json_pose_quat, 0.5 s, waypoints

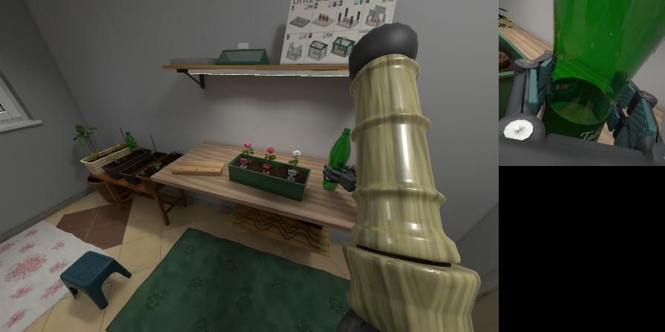R 549 -732 142, 98 -19 -7, -19 -98 -1, 67. Base. Head -28 31. Camera 130 -45 579, 76 -40 -52, -47 -88 0
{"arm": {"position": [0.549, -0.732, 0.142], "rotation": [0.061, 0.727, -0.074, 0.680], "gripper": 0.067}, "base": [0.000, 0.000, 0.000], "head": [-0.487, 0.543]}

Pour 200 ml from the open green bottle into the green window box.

{"arm": {"position": [0.548, -0.734, 0.113], "rotation": [0.067, 0.728, -0.076, 0.678], "gripper": 0.065}, "head": [-0.485, 0.543]}
